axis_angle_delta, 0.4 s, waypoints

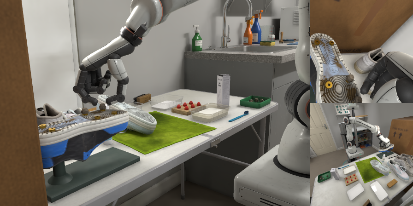R 500 350 864, 1 2 -100, 76 65 2, 9, tips 24 45 155, 25 88 157, 9 62 105, -14 57 94, -30 55 84. Base. Camera -164 844 1072, 66 -71 -24, -73 -68 -3

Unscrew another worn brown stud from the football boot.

position: -0.2 -0.1 0.0; rotation: -0.02 -0.02 -1.00 24.3; gripper: 0.8; thumb: 0.0 0.0 0.0; index: 0.0 -0.1 0.0; middle: 0.0 0.0 0.0; ring: 0.0 0.0 0.0; little: 0.0 0.0 -0.1
base: 0.0 0.0 0.0
